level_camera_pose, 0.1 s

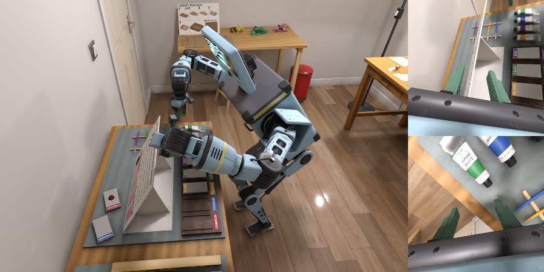R -142 891 1294, 0 100 0, -45 0 -89, 68. L -172 671 776, -41 64 65, 87 49 6, 44. Base. Camera 972, -1 63 78, 100 1 0
R465723574500600500455500411068 L457668444459564565587549506044 B500500500

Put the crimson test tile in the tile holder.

R465723574499600500455499411068 L454671447459564565587549506044
